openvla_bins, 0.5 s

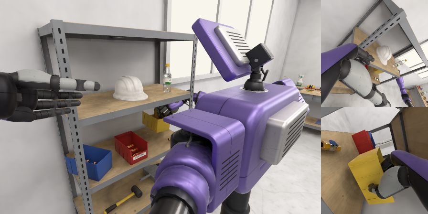R 16 102 1571, -63 68 37, -55 -6 -84, 0, tips 27 67 216, 36 93 218, 7 91 218, -22 90 212, -48 94 191. L -256 -61 556, 78 -3 63, 63 2 -78, 168, tips 26 19 216, 37 -183 218, 7 -183 219, -22 -184 213, -49 -181 180. Camera 1701, 1 -94 -33

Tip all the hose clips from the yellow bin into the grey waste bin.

215 114 158 127 154 136 0 128 127 129 129 128 129 128 128 128 128 128 128 129 128 128 128 128 128 128 128 128 255 128 128 128 128 128 128 128 128 128 128 128 128 128 128 128
